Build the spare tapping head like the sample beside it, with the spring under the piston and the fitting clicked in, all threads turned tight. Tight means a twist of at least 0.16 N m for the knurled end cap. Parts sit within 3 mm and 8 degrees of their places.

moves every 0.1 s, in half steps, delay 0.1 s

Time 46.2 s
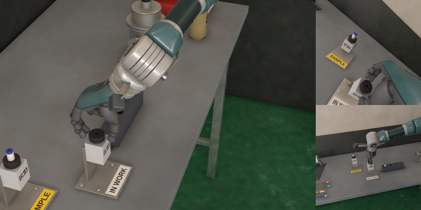C539 R473673444500600500405500533045t515517624i523577625m506577625r490540566l479539559e544605502

R507498462
R521498495
R527498527
R525498543
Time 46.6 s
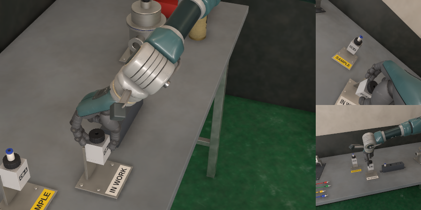C539 R474673438500600500405500532046t515517624i523577625m507580626r490540566l479539559e543605498

R530500547
R540500538m499492499
R549502518i499492500m499493499
R553502494i498487500m500499500
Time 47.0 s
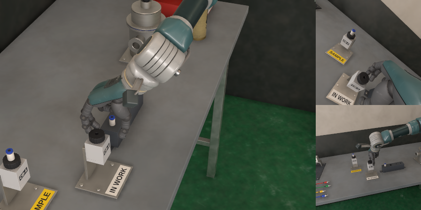C539 R479673447499600500406499533050t515517624i524587625m506576625r490540566l479539559e547604507

R550500461i499485500
R534500434i500488499
R497500425i501496500m500501500
R460502433i501503500
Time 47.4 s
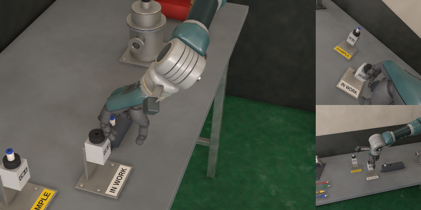C539 R487673439500600500405500533042t515516624i523572625m506576625r490540566l479539559e546603506

R435500462
R432500495i500504500
R457498525
R489498543
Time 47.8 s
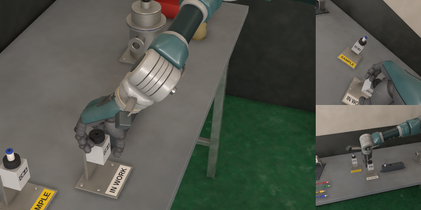C539 R475673434500600500405500533045t515517624i524576625m506577625r490540566l479539559e542605495

R512498549
R520500552
R530500547
R540500538m499492499
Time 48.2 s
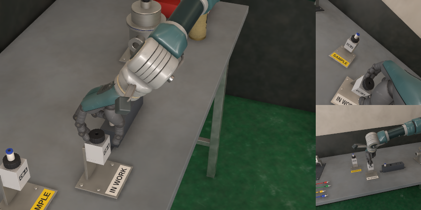C539 R476673443500600500405500532049t515517624i524581625m507582626r490540566l479539559e545605502

R549500518i499493500m499494499
R555502494i499488500m500499500
R551500459i499485499m500501500
R534500434i500487499
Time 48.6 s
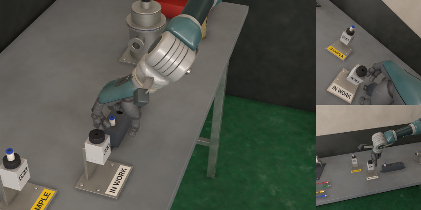C539 R484673447500600500406500534046t515516624i523580626m506575625r490540566l479539559e548604509

R498500423i501495499
R462502433i501503500
R437500462i500505501
R432500493i500504501
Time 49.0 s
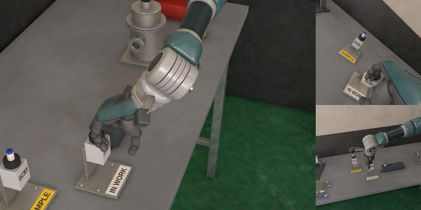C539 R482673433500600500405500533043t515517624i524574625m506576625r490540566l479539559e544604499

R458498523
R490498541
R511498551
R520500552
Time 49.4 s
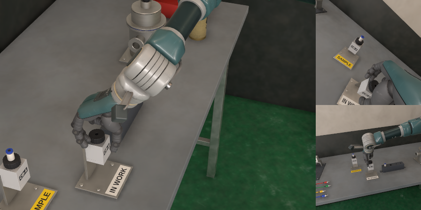C539 R474673438500600500405500532046t515517624i524576625m507580626r490540566l479539559e543606498

R529500549
R539500539m499492499
R549500522m499492499
R556502505i496487499m500497499
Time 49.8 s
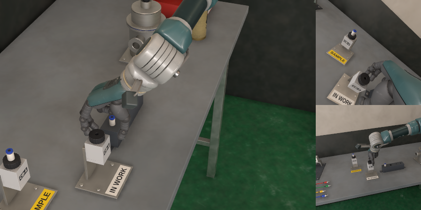C539 R479673447499600500405499532051t515517624i526589626m506577625r490540566l479539559e546605507

R540502506i497483499m500501500
R513500517500496500500i499482499e512494521
R458498527500484500500i501497500
R423500519500470500500i501503500
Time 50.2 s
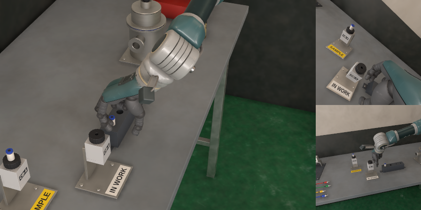C539 R484673450499600500405499531042t515516624i522571625m506577625r490540566l479539559e549604512

R433502480500462500500i501505500
R467502444500462500500
R494500445500474500500
R503498474
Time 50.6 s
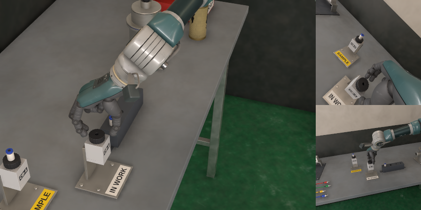C539 R473674446500600500400500507045t515517624i524576625m506577625r490540566l479539559e548605509

R503498497
hold
hold
hold
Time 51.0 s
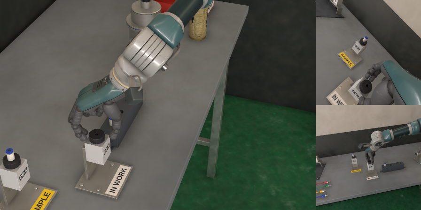C539 R473674445500600500400500505045t515517624i524576625m506577625r490540566l479539559e547605508

Rt500503500i500499500m500498500
Rt500505500i500496500m500495500
hold
Rt500504500i500496500m500495500
Rt500503500i500497500m500495500
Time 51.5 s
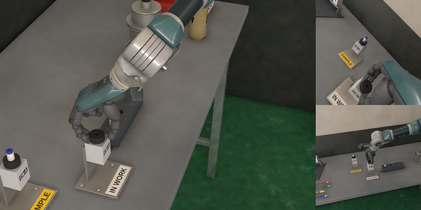C539 R473674444500600500400500505037t515521624i524573625m506573625r490540566l479539559e547605508

Rt500503500i500497501m500495500
Rt500503500i500497501m500501500
Rt500503500i500496500
Rt500504501i500499500m500501500
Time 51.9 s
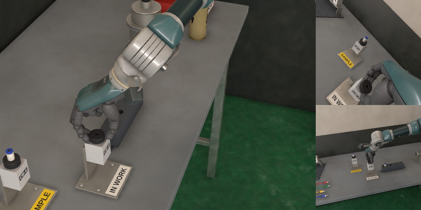C539 R473673444500600500400500505031t515524624i524570626m506570626r490540566l479539559e547605508

Rt500504500
Rt500505499i499495499m500497499
Rt501516495i499489497m500491497r500500498l500501498
Rt503526490i498483495m500486495r500500497l501500497
Rr500500497l501500497
R503498499500504500500t502519494i498488497m500491497r500500497l501501497
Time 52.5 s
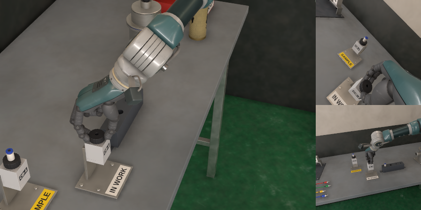C539 R473674444500600500400500505026t515527624i524569625m506569625r490540564l479539557e547605508

R501498496500524500500r500500497l501501498
R501498496502546501500r500500497l500500498
R501498496502558501500t502522492i498487496m499490496r500500497l500500498
R503500499500562500500t505525491i498486496m499487495l500500498
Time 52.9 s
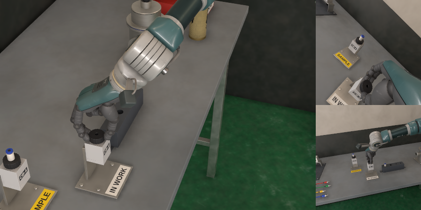C539 R473674444500600500402500520026t513528624i524568625m507570625r490540560l479540554e546605505

R503500499500562500500t508528490i498485496m499486495r500501498l500501498
R502498501501560498500t510527490
R503498499503540499500t512527490r500501499l500501499
Rr499501499l500501499
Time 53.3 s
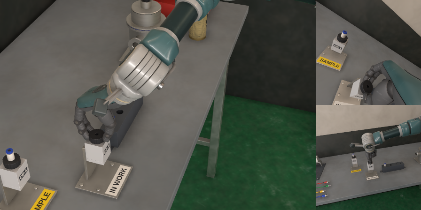C539 R472674444500600500419500558024t508529623i525566625m506569625r490541558l479541552e542606495

Rt514527490m499486495
R504498501
Rt514527490i496486495r500502499
Rt507514496i498493498m500493498r500501500
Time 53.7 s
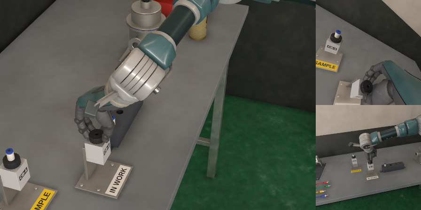C539 R472674444500600500423499564024t510529623i525566625m506569625r490542557l478541551e541606493

Rt499500500i500499500m501500500r500499500
Rt499499500i500501500m500501500
Rt500499500i500501500m500502500
Rt500499500i500502500m500502500
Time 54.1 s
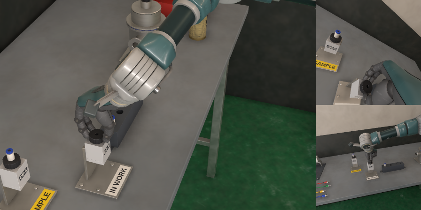C539 R473673444500600501423499564027t509527624i526568626m506570625r490541556l478542551e541606493

Rt500498500i500502500m500503500
Rt500497500i499503500
Rm500500499
Rt502497500m500498500r500500502l500499501
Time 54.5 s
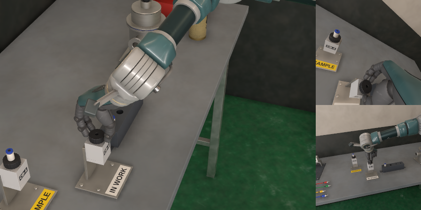C539 R473673444500600501423500564033t509524624i526571626m506573625r490541556l478541551e541606493

Rt504498500m500499500r500499504l500499503
Rt504498501i499500500l501497504
Rt503499501r500499506l501499505
R503490499500498500500i499500500
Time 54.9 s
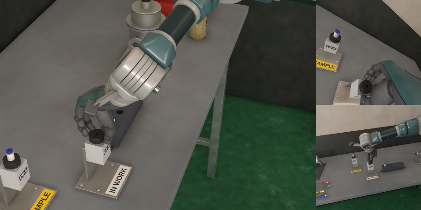C539 R473673444500600501423500564036t513521624i525572626m506572625r490540560l479539554e541606493

R503474499500494500500t502500500r500501503l500500502
R503462510500488500500r500500502l500500502
R507458528500484500500r500500502
R510470555500480500500l500500502
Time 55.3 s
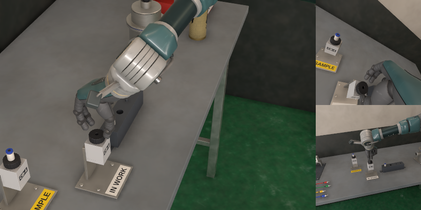C539 R473668445500600501420500560036t515521624i524572626m506572625r490540565l478539558e542604495

R514488579499476502500
R516512593500474500500
R516530593500472500500
R513544581500474500500
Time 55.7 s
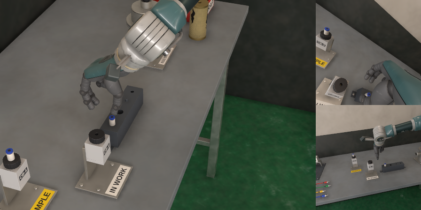C539 R475667462500600500411500546036t515521624i524572626m506572625r490540566l478539560e549601511

R513550564500478500500
R510550544500484500500
R505546521
R502534507
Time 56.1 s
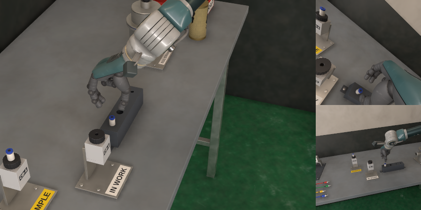C539 R478677474500600500405500532036t515521624i524572626m506572625r490540566l478539560e557606524

R502518501
R503506499
hold
hold
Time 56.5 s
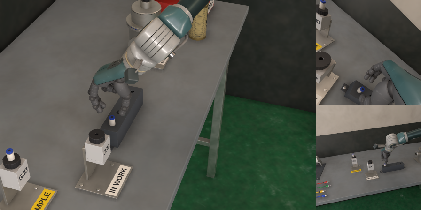C539 R478681475500600500405500532036t515521624i524572626m506572625r490540566l478539560e557609525

R503514499t500503500i500496500m500498500
R503530499t500505500i500494500m500496500
R503538499
R503530499t500501500i500499500m501499501
R503516499t500507499i499496499m500497500r500500499l501500499
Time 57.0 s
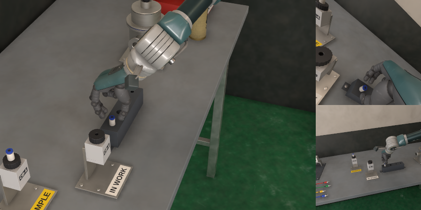C539 R478686475500600500405500532027t515525624i524567626m506569625r490540566l478539560e557611524

Rt500501500i500499500m500498500r500501500l501500500
Rt500507499i499496499m500496499r500500499
Rt500498500i500501500m500499500r500500501
hold
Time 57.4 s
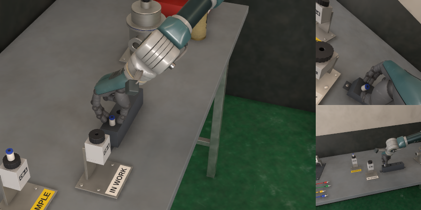C539 R478688475500600500405500532021t515529624i523565625m506566625r490540566l479539559e556612524

Rt500502501i501497501m500496501
Rt500503500
Rt500504500i500495500m500495500
Rt500504500i500493499m500494499
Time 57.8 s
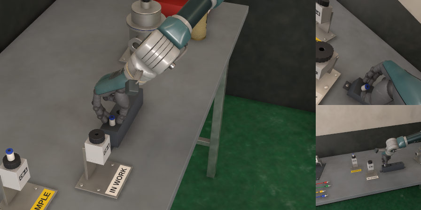C539 R478688475500600500405500532017t515531624i524562626m506563626r490540567l479539560e556612524

Rm500494499
Rt500504500i500495500m500495500
Rt500499500i500496500m500501500
Rt500501500i499498500m500499500
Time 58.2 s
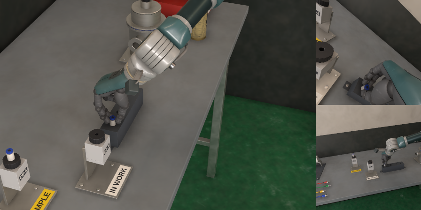C539 R478688475500600500405500533008t515533625i524556625m506557626r490540567l479539560e556612524

Rt500506498i499499499m500497498r500500499
Rt501511497i499498499m500495498r500500497l500500498
Rt501510497
Rt500508498i499496499r500500497l501500497
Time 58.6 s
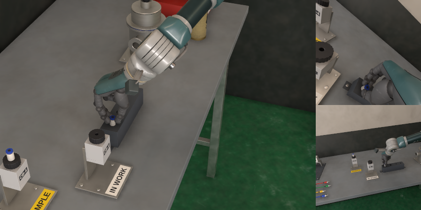C539 R478688475500600500405500533006t515534624i524555625m506557625r490540565l479539559e556612524

Ri499496498r500500497
Rr500500497l501500498
Rr500500497l500500498
hold
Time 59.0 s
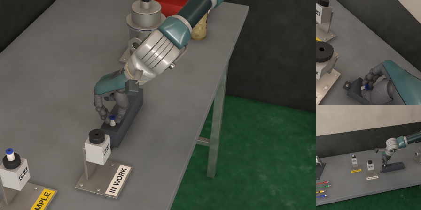C539 R478688475500600500405500533006t515535624i524555625m506557625r490540562l479539556e556612524

R501488498i499497499r500500497l500500498
R501474496
R501454496
R503442492r500501499l500501499
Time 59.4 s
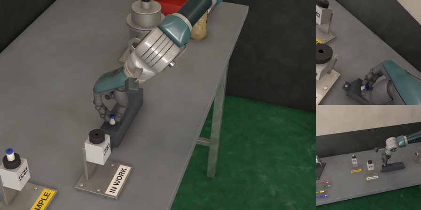C539 R478686475500600500405500533006t515535624i524555625m506557625r490540559l479539553e557611524

R500432477e497462490
R497428456
R491424435r499501499l500501499
R490428426
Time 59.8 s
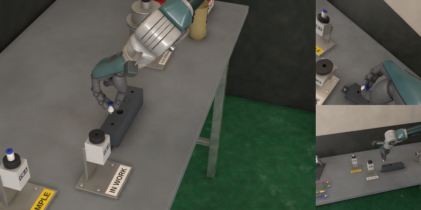C539 R477673471500600500405500533006t515535624i523555625m506557625r490541558l479540552e556604523

R489438418
R489454413r500502499l500501500
R490476416
R490494426
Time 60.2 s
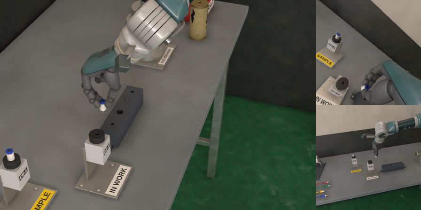C539 R474661455500600500405500533006t515535624i523555625m506557625r490542557l478541552e550599512

R495512449
R497522471
R501520490
R501510496
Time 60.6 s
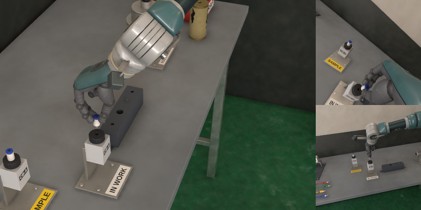C539 R473662444500600500405500533006t515535624i523555625m506557625r490543556l478542552e546600503

hold
hold
hold
R501504498
R501508498
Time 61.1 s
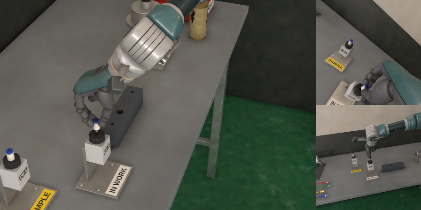C539 R473664444500600500405500533006t515535624i523555625m506557625r490543556l478542552e545600503

R501508496
R503506497
R503508497
R503510499
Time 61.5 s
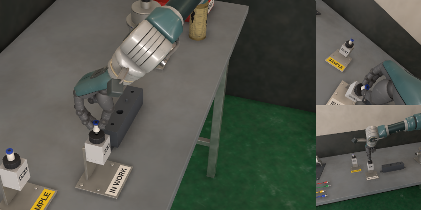C539 R472665444500600500405500533006t515535624i523555625m506557625r490543556l478542552e545601502

R501510498
R501510498
hold
hold
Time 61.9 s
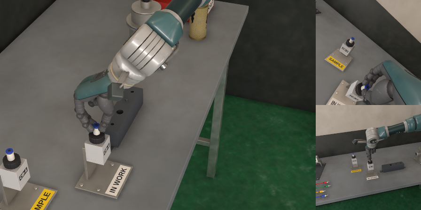C539 R472668444500600500405500533006t515535624i523555625m506557625r490543556l478542552e545602502

R503500497
hold
hold
Rt500504499i500499500m500497499
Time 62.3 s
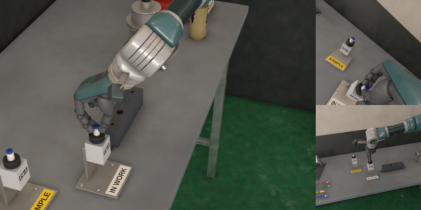C539 R472668444500600500405500533006t515535624i523555625m506557625r490543556l478542552e545602502

Rt500499500i500499500m500499500
Ri500501500m500501500
Rt500498500i500502500m500502500
Rt500498500i500503500m500503500
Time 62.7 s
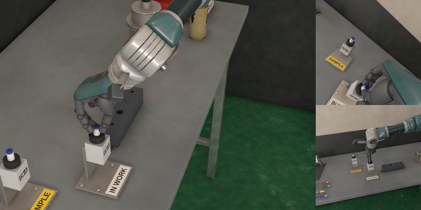C539 R472668444500600500405500533008t515533624i524556625m506558626r490543556l478542552e545602502

Rt500497500i500503500m500503500
Rt500495500i500507500m500507500r500499502l501498502
Ri500507500r500497504l500499503
Rr500498506l500498505
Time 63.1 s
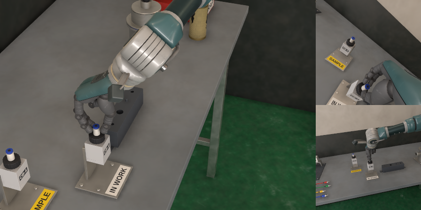C539 R472668444500600500405500533016t515530624i524561625m506562626r490543557l478541552e545602502

Rm500501500r500499504l500499503
Rl500500503
R503496499r500500502l501500502
R501488498r500500502
